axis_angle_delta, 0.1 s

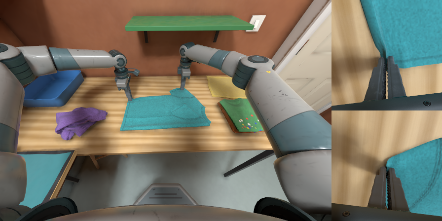R 784 -119 15, 2 0 -100, -100 -4 -2, 4. L 673 235 15, 1 0 -100, -100 -4 -1, 5. Base. Head 0 49. Camera 134 1 513, 66 0 -75, 0 -100 0

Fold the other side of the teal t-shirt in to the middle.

right position: -0.4 -0.1 1.2; rotation: 0.08 -1.00 0.00 5.8; gripper: 0.6
left position: -0.2 0.0 0.2; rotation: -0.02 -1.00 0.00 2.2; gripper: 0.0
base: 0.0 0.0 0.0
